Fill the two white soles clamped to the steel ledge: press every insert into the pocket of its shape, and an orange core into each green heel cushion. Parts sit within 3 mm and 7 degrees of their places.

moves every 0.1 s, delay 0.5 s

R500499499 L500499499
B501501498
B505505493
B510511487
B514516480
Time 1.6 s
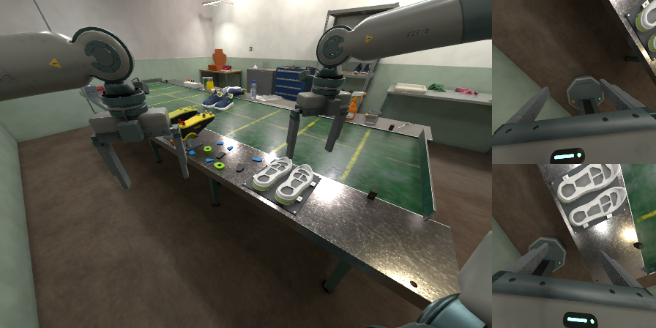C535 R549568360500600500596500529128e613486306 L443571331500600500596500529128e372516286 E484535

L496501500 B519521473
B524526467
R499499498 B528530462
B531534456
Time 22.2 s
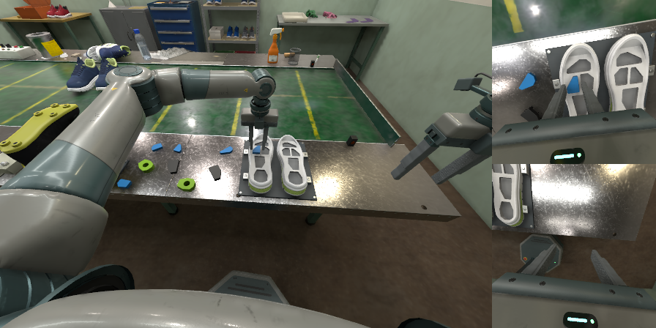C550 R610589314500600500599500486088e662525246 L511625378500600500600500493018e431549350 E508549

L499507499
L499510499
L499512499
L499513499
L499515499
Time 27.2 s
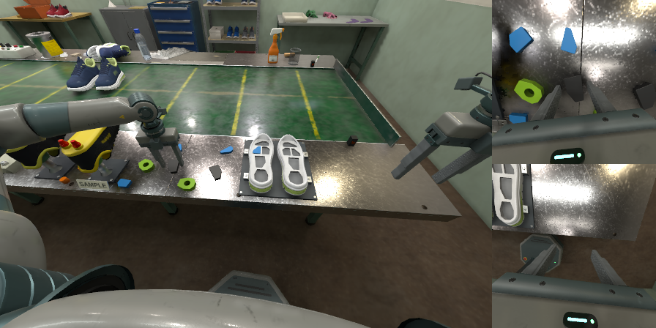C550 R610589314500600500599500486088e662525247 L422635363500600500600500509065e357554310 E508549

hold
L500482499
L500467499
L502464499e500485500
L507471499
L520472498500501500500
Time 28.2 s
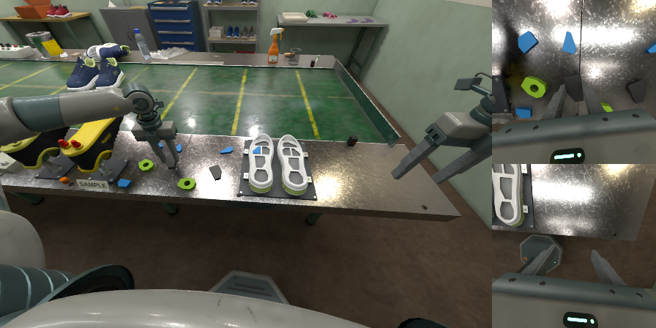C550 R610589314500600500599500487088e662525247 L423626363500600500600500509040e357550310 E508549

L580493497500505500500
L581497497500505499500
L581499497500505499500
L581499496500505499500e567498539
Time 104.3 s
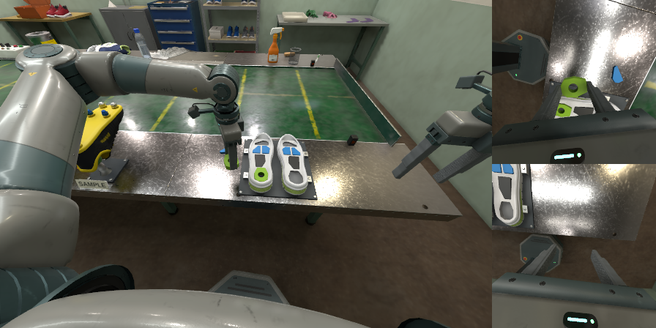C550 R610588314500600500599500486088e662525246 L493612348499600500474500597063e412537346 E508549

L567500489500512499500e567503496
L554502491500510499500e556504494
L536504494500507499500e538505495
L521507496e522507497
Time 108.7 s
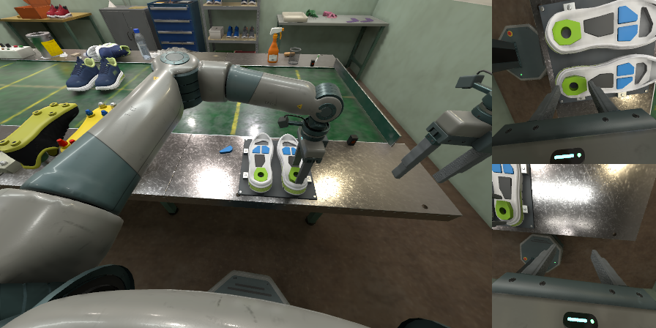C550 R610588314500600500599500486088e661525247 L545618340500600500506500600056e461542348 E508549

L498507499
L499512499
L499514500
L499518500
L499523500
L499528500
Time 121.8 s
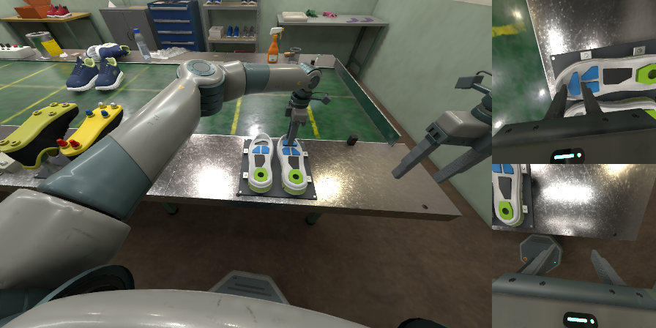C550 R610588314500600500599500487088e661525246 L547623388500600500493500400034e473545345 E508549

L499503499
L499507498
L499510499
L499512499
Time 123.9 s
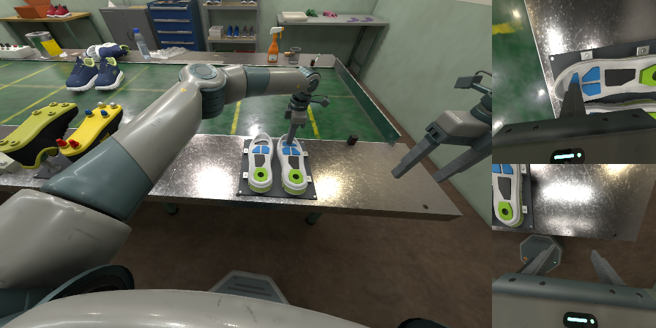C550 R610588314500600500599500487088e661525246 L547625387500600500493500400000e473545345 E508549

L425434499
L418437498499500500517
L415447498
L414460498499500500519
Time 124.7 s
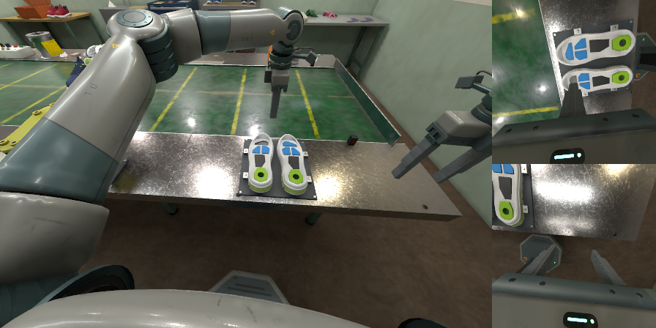C550 R610588314500600500599500487088e661525246 L518587388500600501493501400017e440521346 E508549

L414499498
L414500499500500501512e438507476
L414500499e440508473
L413500498e443509471
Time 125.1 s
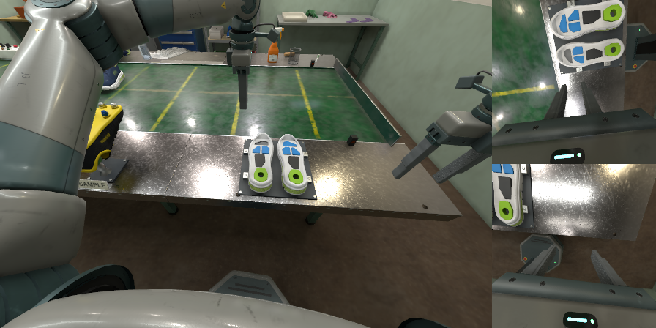C550 R610588314500600500599500486088e662525246 L490579387501600500493501400034e414519342 E508549

L414499498e448510470
L414499498e452509469
L415500499
L414500499
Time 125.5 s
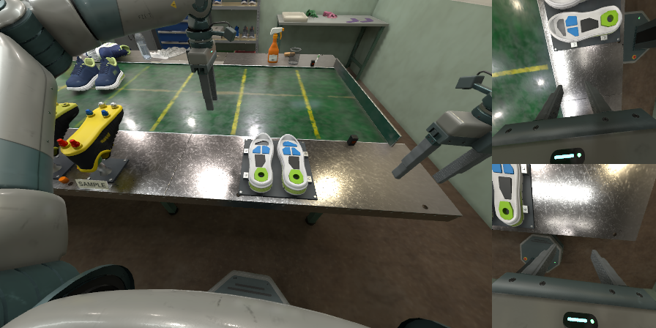C550 R610588314500600500599500486088e662525246 L462579387500600500493500400056e392522334 E508549

L415500499
L414499499
L415499498
L415499498
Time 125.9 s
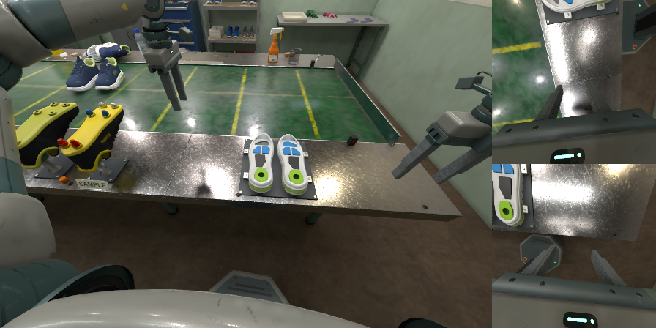C550 R610588314500600500599500486088e662525246 L434579387501600500493500400056e375525323 E508549

L415500498e480507478
L415500498e484504482
L415499498
L415499498
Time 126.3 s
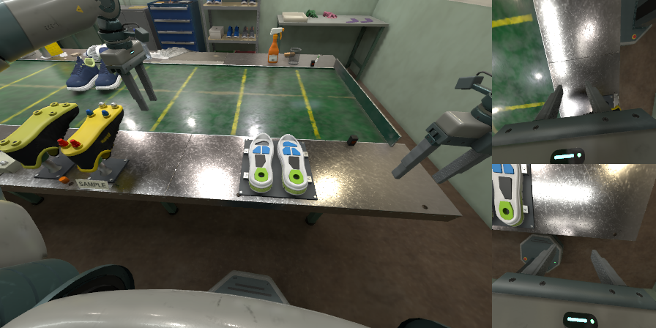C550 R610588314500600500599500486088e662525246 L405579387501600500493500400056e363529313 E508549

L415499499
L417501499
L424507499
L433515499
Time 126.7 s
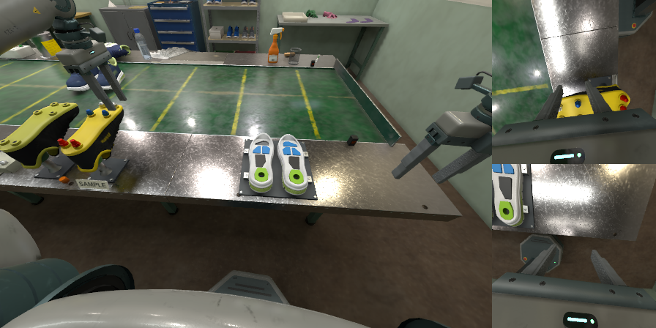C550 R610588314500600500599500486088e662525247 L377579387501600500493500400056e356531305 E508549

L449525499
L466531499
L482528500
L492519500
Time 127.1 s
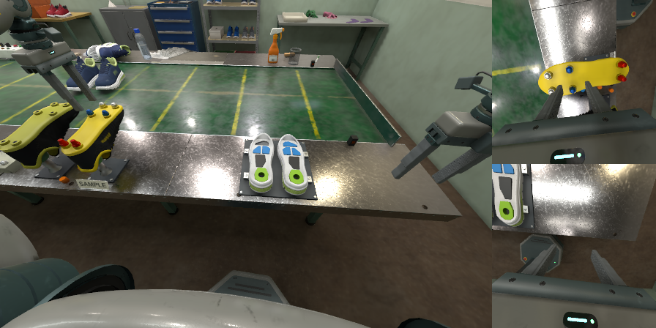C550 R610588314500600500599500486088e662525247 L349580387501600500493500400056e355533304 E508549

L498509499
L501503499
hold
hold
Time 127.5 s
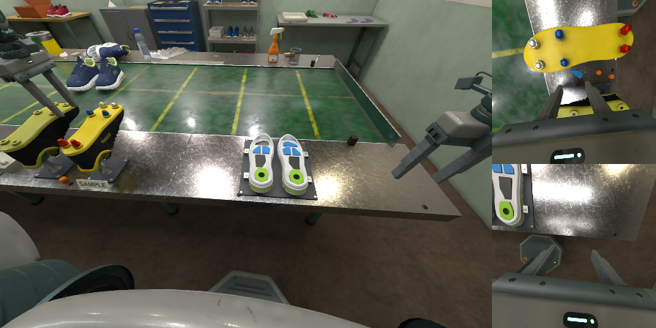C550 R610588314500600500599500486088e662525247 L333588386501600500493500400056e356536306 E508549

hold
hold
hold
hold
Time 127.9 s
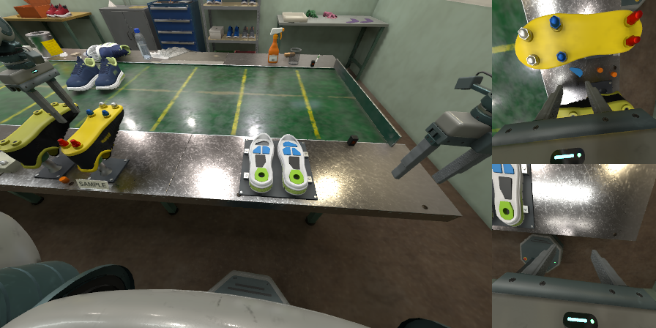C550 R610588314500600500599500486088e662525247 L331592386500600500493500400056e355537305 E508549

L503498498
hold
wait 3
L501499498500502500500
L501499498500506500500
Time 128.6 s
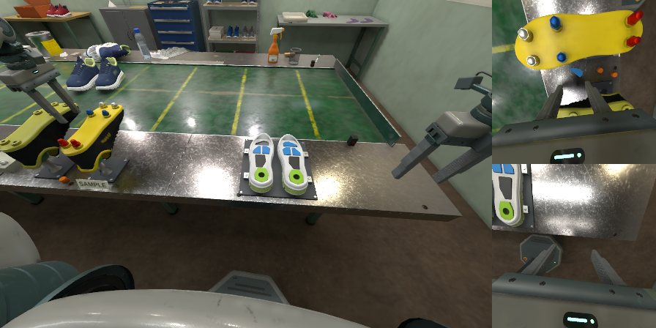C550 R610588314500600500599500487088e662525247 L332592386500600500493500400056e355538305 E508549

L501499497500515500500
L500499496500526500500
L500499494500540500500
L500498493500551500500e498498496
L500498493500558500500e498498496
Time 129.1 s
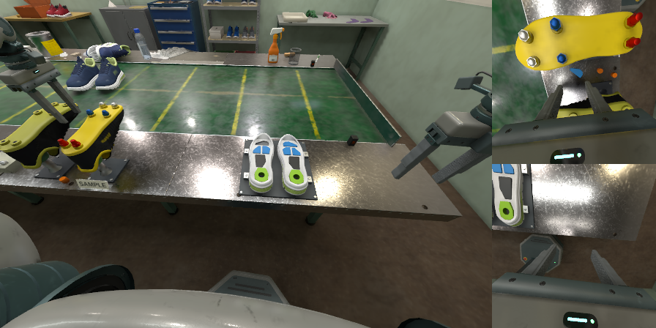C550 R610588314500600500599500486088e662525247 L332592386500600500492500400056e355538305 E508549

L501498494500562500500e498499496
L501498495500563500500e499500499
L501499497500564500500
L500499498500564499500
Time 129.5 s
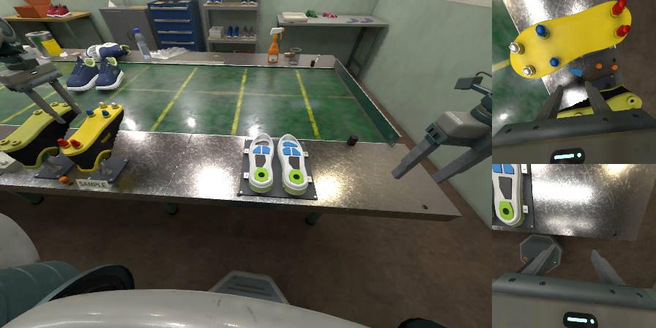C550 R610588314500600500599500487088e662525247 L332592385500600500460500408056e354538303 E508549

L500499498500564499500
L501499499500564500500
L501499499501564500500
L501498499501564499500
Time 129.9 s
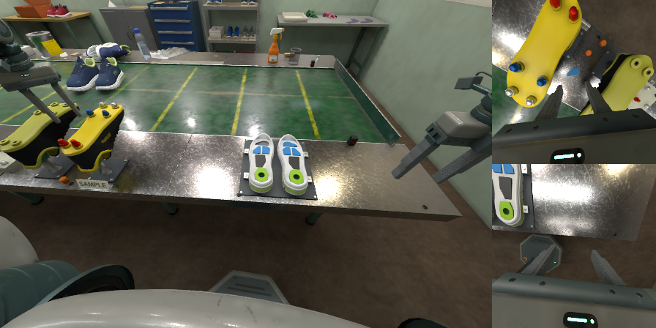C550 R610588314500600500599500487088e662525247 L332592384500600500410500456056e353538302 E508549

L501499499502564499500
L501500499502564498500e501499501
L502503499502564497510
L502510498501563497500
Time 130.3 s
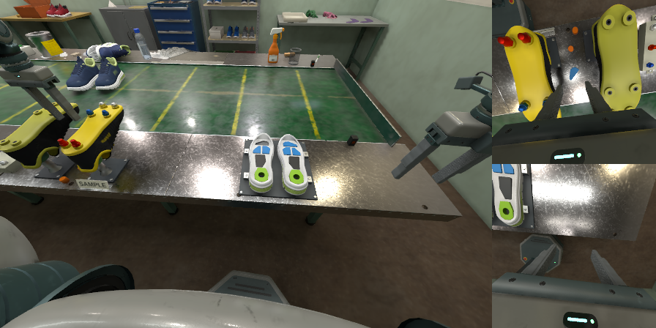C550 R610588314500600500599500486088e662525247 L332592384500600499404500528056e353538302 E508549

L502519498501561497511
L502529498501554497500
L503537498500544497510
L503543498500530498500
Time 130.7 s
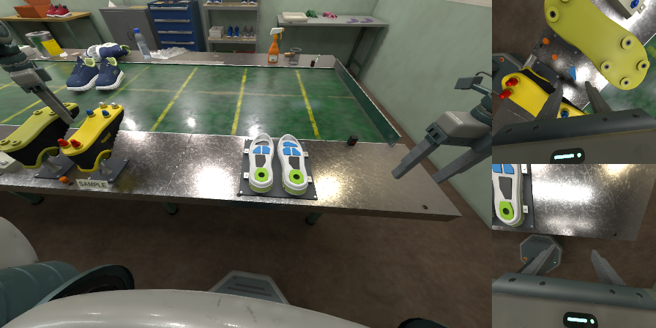C550 R610588314500600500599500487088e662525247 L332592384502600501447500585061e353538302 E508549

L503545498500518499500
L502546499
L502544499500504500500
L502539499
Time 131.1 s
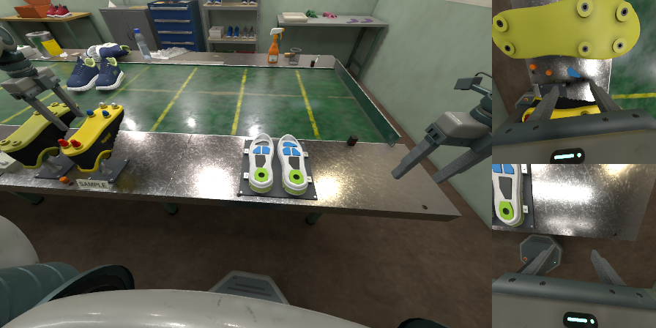C550 R610589314500600500599500487088e662525247 L333600384506600499512500599087e353542303 E508549

L502531499
L502521499
L501512499
hold
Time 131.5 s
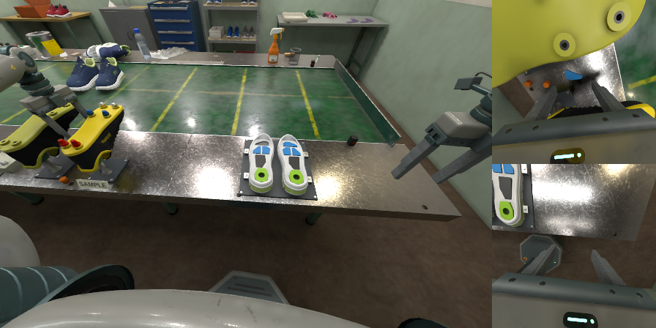C550 R610589314500600500599500486088e662525247 L333615383507600497533500595087e352548303 E508549

hold
hold
hold
L501504498
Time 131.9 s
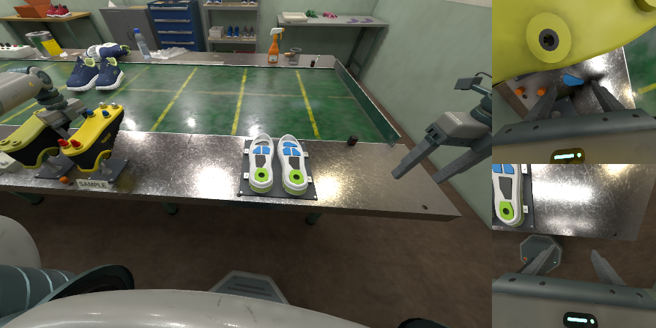C550 R610589314500600500599500486088e662525247 L334625384507600497534501594087e353552303 E508549

L501511498
L501518498
L501521499e503505503
L501518499
L501513499
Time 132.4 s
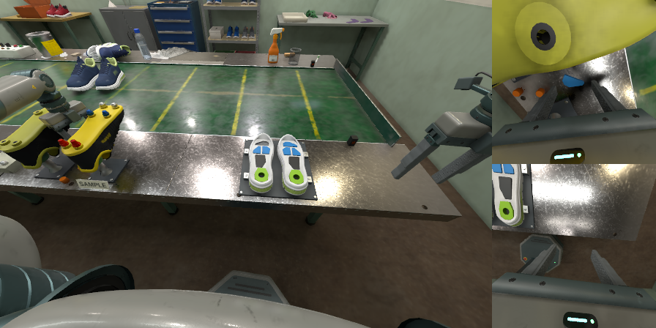C550 R610589314500600500599500486088e662525247 L334626384507600497534500594087e353552303 E508549

L501506499501500500500
hold
hold
L500499498500500500464
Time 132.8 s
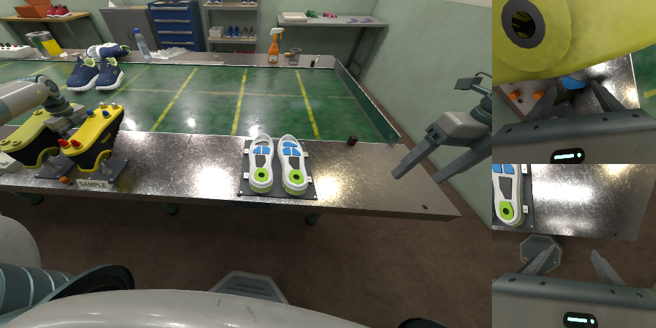C550 R610588314500600500599500486088e662525247 L334633383507600497534501594087e353554304 E508549

hold
hold
hold
hold
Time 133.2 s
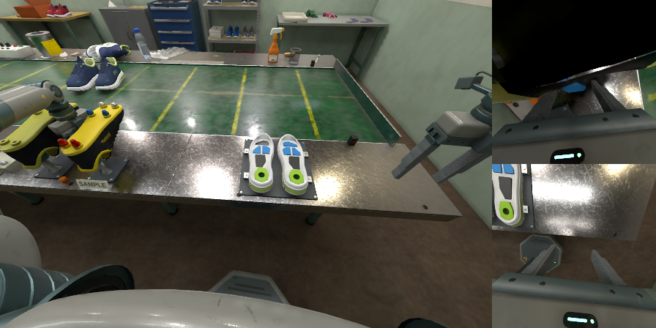C550 R610588314500600500599500486088e662525247 L334635383507600498534500594087e353554304 E508549

hold
L501481499
L501466499
L500464499
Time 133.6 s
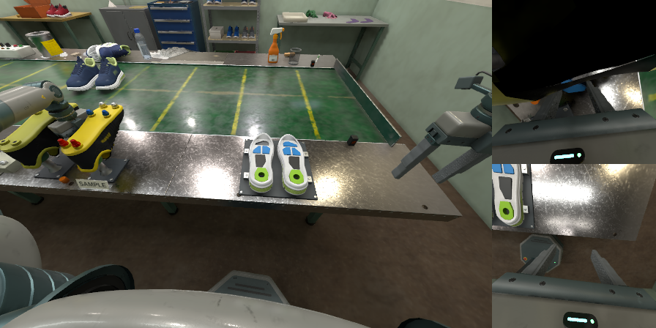C550 R610588314500600500599500486088e662525247 L334635383507600498534500594062e353554304 E508549

L501471499
L501471499
L501463499
L501450499
L501440499
L501435498
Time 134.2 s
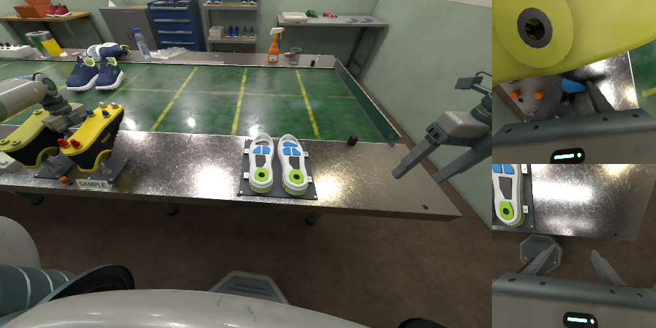C550 R610588314500600500599500487088e662525247 L334626383507600498534500594062e352551303 E508549

L501433499
L502433498
L505434498500498500500
L515438499500495500500e511471507
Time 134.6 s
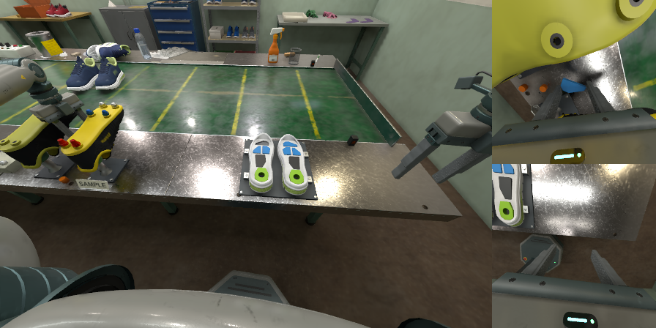C550 R610588314500600500599500486088e662525246 L334614383507600498534500594062e352546302 E508549

L528445499500490500500
L547459500499483500500
L563473500499477500500
L575486501500473500500
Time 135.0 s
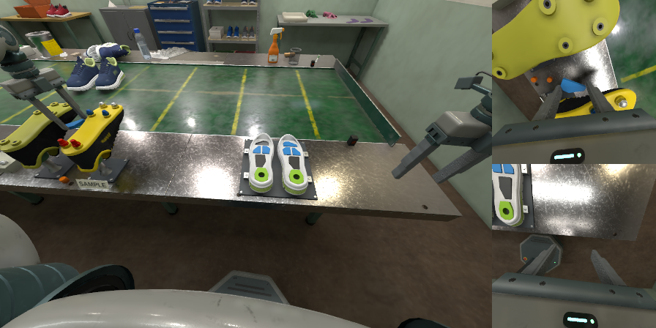C550 R610588314500600500599500486088e662525247 L334589384507600498533500594062e355537305 E508549

L581494501500471499500
L585498500500469499500
L586500500500469499500e507495508
L587500500500468498500
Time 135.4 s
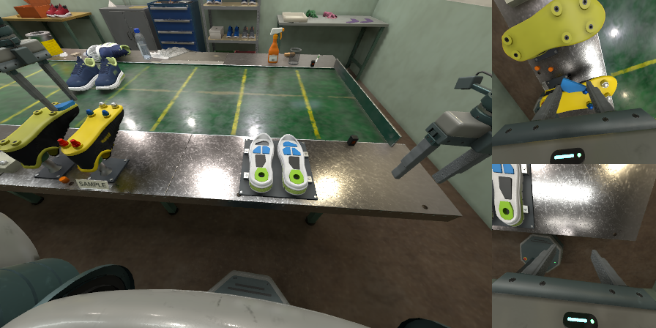C550 R610588314500600500599500486088e662525247 L344575384507600499521500598062e356531304 E508549

L587500501500468498500
L586500501500468498500
L587500501500469499500
L586500501500469499500e530486529
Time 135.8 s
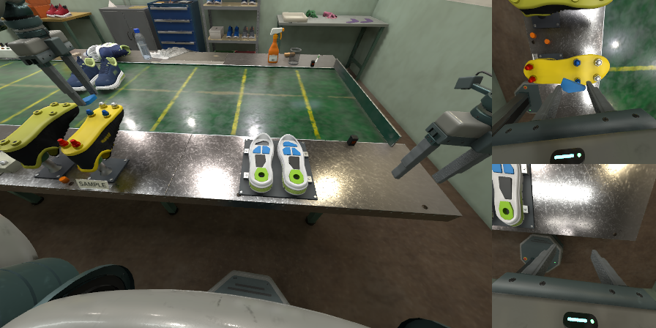C550 R610588314500600500599500486088e662525247 L370573385506600501487500599062e356531304 E508549

L586500501500469499500e534483530
L586499501500468499500
L585499501500468499500
L585501501500468499500
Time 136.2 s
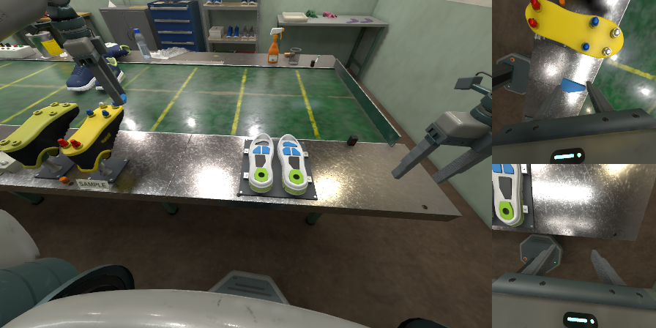C550 R610588314500600500599500486088e662525247 L398573386505600504452499588062e361528310 E508549

L584503501500469499500
L584512500500469499500e556488533
L584522500501468499500
L584537500501468500500
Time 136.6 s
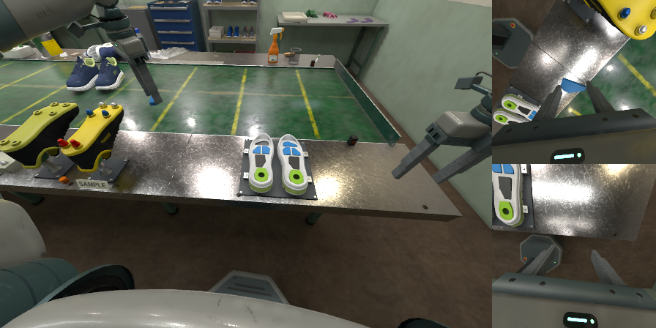C550 R610588314500600500599500487088e662525247 L427573387504600505424499566062e373522320 E508549

L584549501501468500500
L583559501500469499500
L583563501501469499500
L582565501501469499500
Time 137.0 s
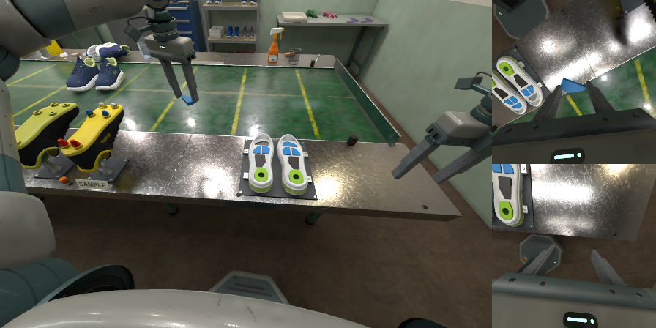C550 R610588314500600500599500487088e662525246 L455575388502600506406500535062e390518331 E508549

L579563501501470499500e580530522
L569557500501473499500e571529515
L557548500501478499500e561528510
L538534500501485499500e542521505
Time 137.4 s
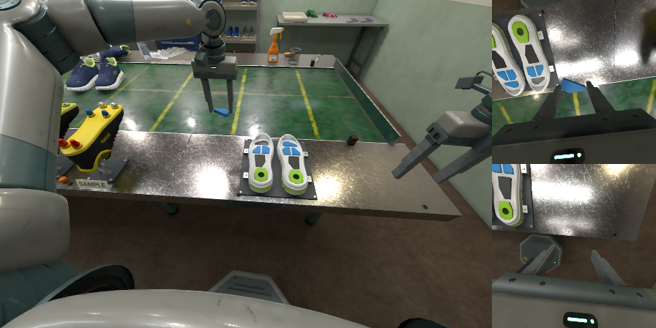C550 R610588314500600500599500486088e662525246 L483591388499600506400499499062e413522342 E508549

L522520500501491499500
L509509500
hold
hold
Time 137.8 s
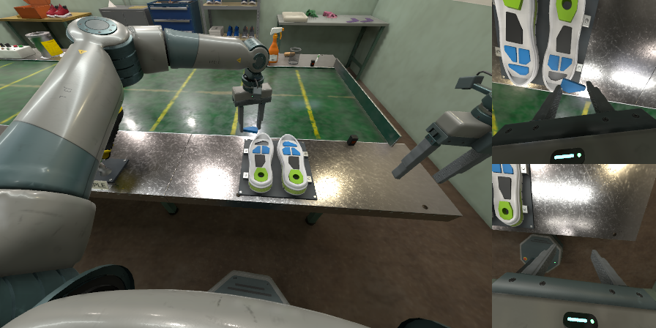C550 R610588314500600500599500486088e661525246 L508612389497600506406499466062e437531348 E508549

hold
hold
hold
L497499500
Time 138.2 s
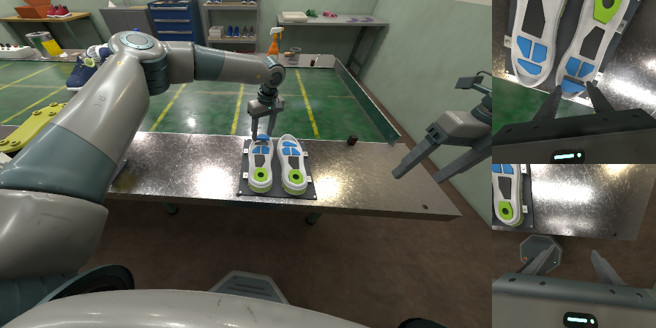C550 R610588314500600500599500487088e661525246 L517619389497600506410500456062e443534349 E508549

hold
L497499500
hold
L498499499
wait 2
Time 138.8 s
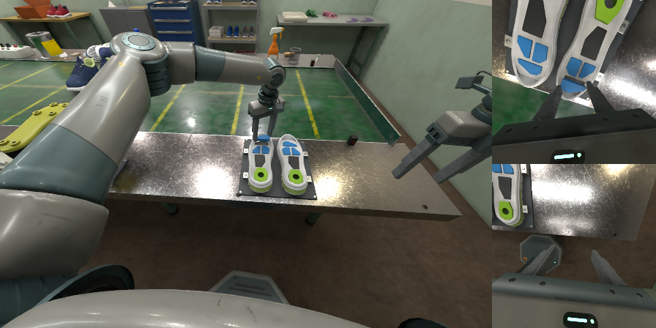C550 R610588314500600500599500486088e661525246 L517619389497600506410500456062e443534349 E508549

L498503499505500500500
L498507499510500499500
L499511498512500499500
L499511498510500499500
L499510498506500499500
L499508499
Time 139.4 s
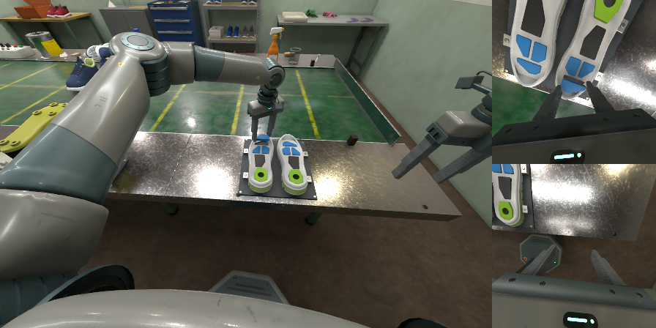C550 R610588314500600500599500486088e661525246 L516620389497600507410500456062e442534349 E508549

L499507499
L499506499
hold
hold
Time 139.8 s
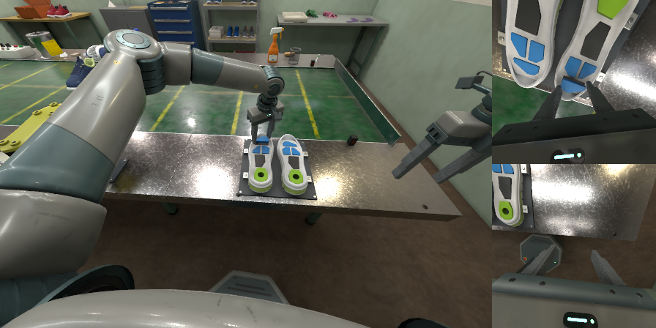C550 R610588314500600500599500487088e662525246 L516623389498598518410506457062e440533349 E508549

hold
hold
hold
L498499499500500500510
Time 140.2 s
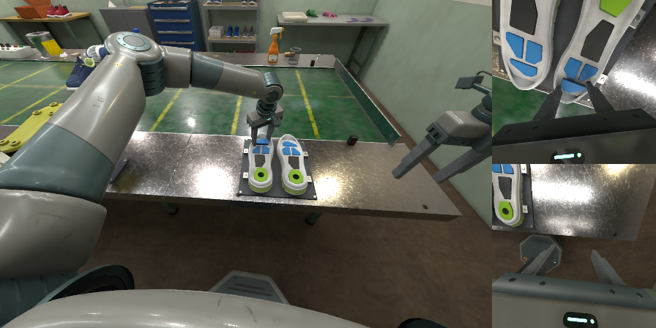C550 R610588314500600500599500486088e661525246 L516626389498598520410507457062e440535349 E508549

L499499499500500500505
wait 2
L499498499
L498490499
L498483499
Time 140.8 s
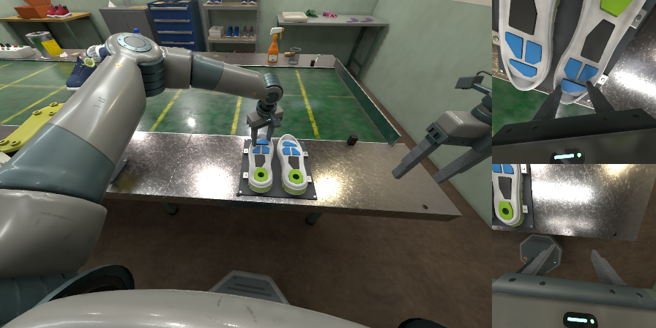C550 R610588314500600500599500487088e662525246 L516626389498598520410507457067e440535349 E508549

L500485500495500499500
L502491500489500499500
L504499501484500498500
L504503501484501498500
